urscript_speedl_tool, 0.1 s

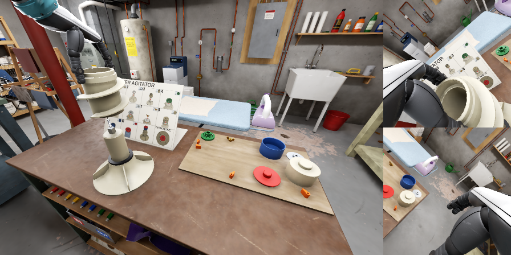R 439 22 68, 0 100 0, 31 0 95, 96, tips 15 -12 123, 21 106 124, 4 106 125. L -249 79 395, 1 100 1, -23 1 -97, 84, tips 15 2 124, 24 -98 126, 6 -97 125. Base. Head 18 32. Camera 443, 0 53 85, 100 0 0

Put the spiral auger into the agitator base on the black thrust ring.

speedl(in_tool([0.000, 0.000, 0.000, 0.00, 0.00, 0.00]), a=5) # right
rq_move(0) # right
set_thumb([0.000, 0.000, 0.000]) # right
set_index([0.000, 0.000, 0.000]) # right
set_middle([0.000, 0.000, 0.000]) # right
speedl(in_tool([-0.022, 0.008, 0.041, 0.02, -0.02, -0.03]), a=5) # left
rq_move(71) # left
set_thumb([0.000, 0.000, 0.000]) # left
set_index([0.000, 0.000, 0.000]) # left
set_middle([0.000, 0.000, 0.000]) # left
set_base([0.000, 0.000, 0.00])
set_head([0.00, 0.00])
